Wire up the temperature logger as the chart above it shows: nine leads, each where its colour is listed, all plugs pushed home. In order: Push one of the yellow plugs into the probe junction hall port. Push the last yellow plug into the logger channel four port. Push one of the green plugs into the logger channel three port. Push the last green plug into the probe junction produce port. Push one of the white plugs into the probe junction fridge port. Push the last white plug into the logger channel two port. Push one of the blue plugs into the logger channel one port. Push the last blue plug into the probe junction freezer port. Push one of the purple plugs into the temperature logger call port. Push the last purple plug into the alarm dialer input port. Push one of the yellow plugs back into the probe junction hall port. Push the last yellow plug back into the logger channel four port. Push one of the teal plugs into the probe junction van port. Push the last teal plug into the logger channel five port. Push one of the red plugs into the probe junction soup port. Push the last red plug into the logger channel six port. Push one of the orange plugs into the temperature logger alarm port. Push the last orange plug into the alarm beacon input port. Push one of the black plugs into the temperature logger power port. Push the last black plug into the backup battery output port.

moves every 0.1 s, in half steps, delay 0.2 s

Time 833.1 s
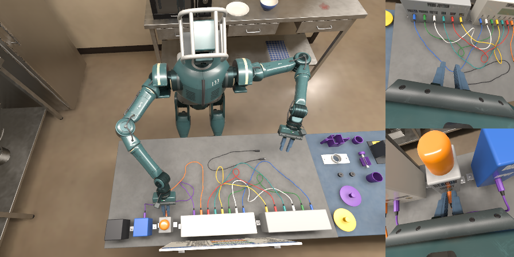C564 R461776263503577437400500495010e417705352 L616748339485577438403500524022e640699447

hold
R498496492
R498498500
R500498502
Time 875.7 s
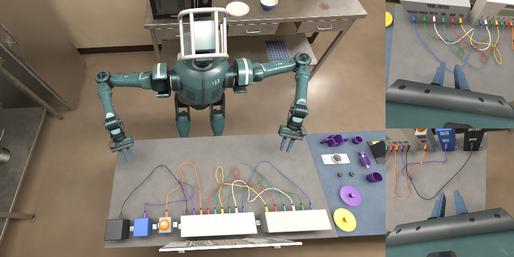C564 R411748327523576440406500465021e374712431 L616748338484577438403500524022e641699446

hold
hold
hold
hold
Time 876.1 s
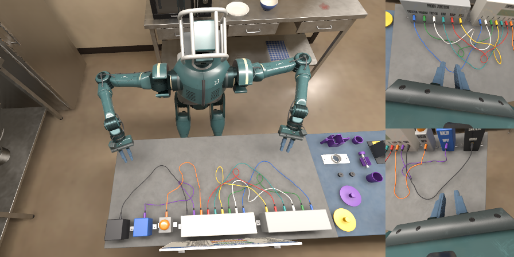C564 R411748327523577440406500465021e374712431 L616748338484577438403500524022e641699446

hold
hold
hold
hold
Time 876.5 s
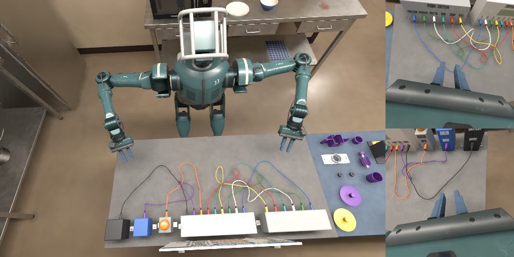C564 R411748327523577440406500465021e374712431 L616748338484577438403500524022e641699446

done
